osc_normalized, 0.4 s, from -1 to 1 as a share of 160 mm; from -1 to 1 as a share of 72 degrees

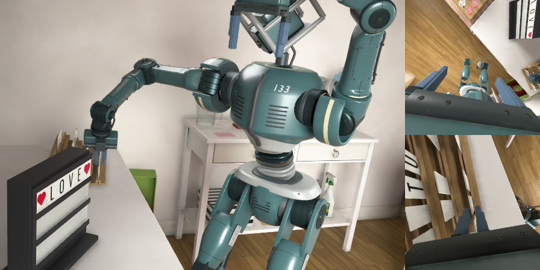R 271 -519 66, -23 -26 -94, -75 66 0, 15. L 399 121 556, 0 0 -100, 0 -100 0, 110. Base. Camera 1288 646 637, -78 -56 -28, -61 79 11

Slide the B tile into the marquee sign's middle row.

[0.002, -0.004, -0.003, 0.000, 0.000, 0.000, 0.97, 0.000, 0.000, 0.000, 0.000, 0.000, 0.000, -1.00, 0.000, 0.000, 0.000]
